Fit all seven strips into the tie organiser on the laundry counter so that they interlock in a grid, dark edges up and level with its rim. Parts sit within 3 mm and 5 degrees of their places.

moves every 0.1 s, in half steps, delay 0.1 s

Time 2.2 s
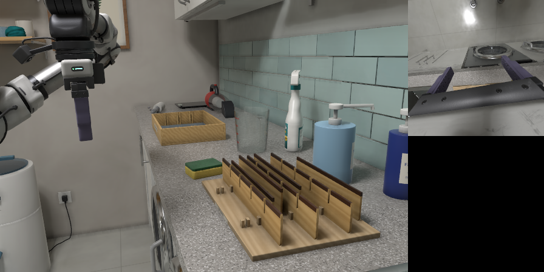C514 R439535405500600500466500594110e426496492

hold
B503502499
B510506498
B520512495
B531519492
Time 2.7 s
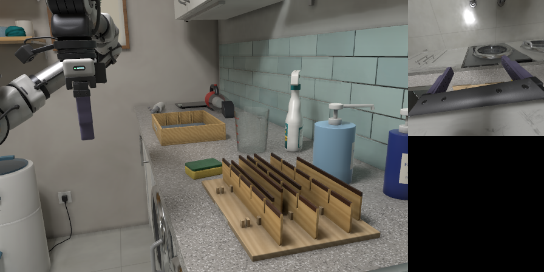C514 R442535407501600500467500594110e429496495

B541525490
B549529488
B555532487
B559534485
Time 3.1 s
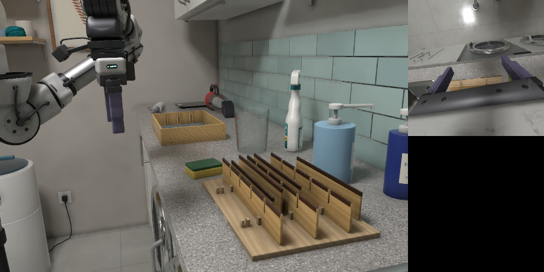C514 R453535418501600500469500595110e441496504

B561536485
B561536485
B558535486
B554532486
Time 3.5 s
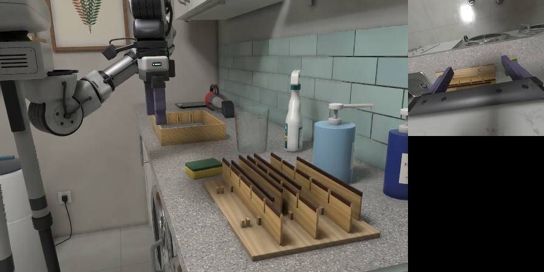C514 R471535434500600500473500596110e462496520

B548528488
B541524490
B532519492
B522513494
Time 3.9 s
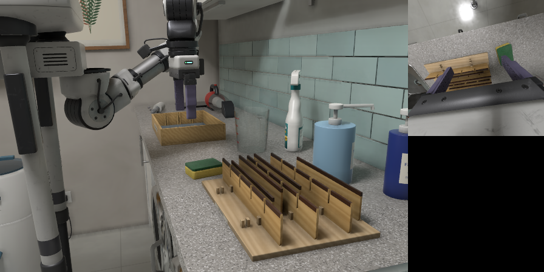C514 R486535446500600500476500597110e481496533

B511507497
hold
hold
hold
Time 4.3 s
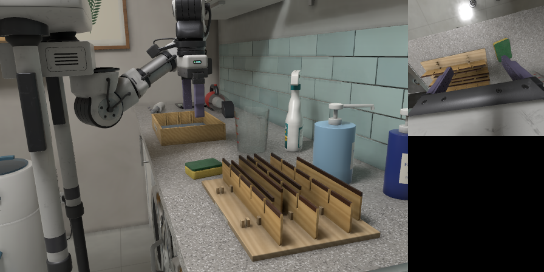C514 R489535448500600500477500597110e486496537

hold
hold
hold
R509500491500494500460
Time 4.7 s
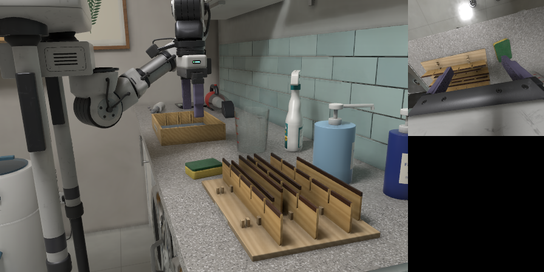C514 R489535448500600500477500597110e486496537

R521502483500486500460
R533504473500476500460e519498473
R540504468500468500500e530508466
R542504466500462500500e526502466
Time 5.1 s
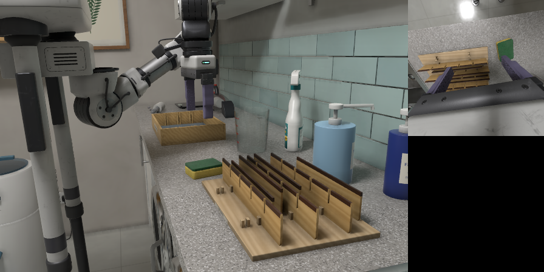C514 R494536444500600500466500594108e488495534

R540502468500460498460e524502467
R535502469500458498460e525510468
R533502471500458500460
R533504473500460500460e515500472
